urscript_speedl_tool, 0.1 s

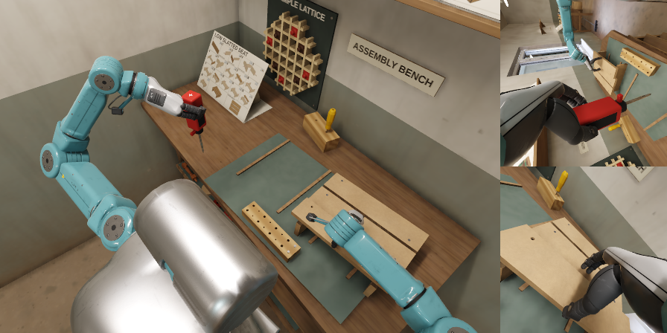R 281 806 408, 1 100 0, 71 0 70, 80, tips 15 -1 124, 24 95 126, 6 95 125. L -158 507 637, 50 61 61, -78 0 63, 36, tips 15 -21 124, 24 -72 126, 6 -71 125. Base. Camera 959, 0 77 64, 100 0 0

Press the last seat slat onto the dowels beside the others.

speedl(in_tool([0.083, 0.001, -0.005, -0.01, 0.00, -0.31]), a=5) # right
rq_move(100) # right
set_thumb([0.001, 0.038, 0.001]) # right
set_index([-0.001, -0.042, 0.002]) # right
set_middle([0.000, -0.034, 0.000]) # right
speedl(in_tool([0.000, 0.000, 0.000, 0.00, 0.00, 0.00]), a=5) # left
rq_move(201) # left
set_thumb([0.000, 0.000, 0.000]) # left
set_index([0.000, 0.000, 0.000]) # left
set_middle([0.000, 0.000, 0.000]) # left
set_base([0.000, 0.000, 0.00])
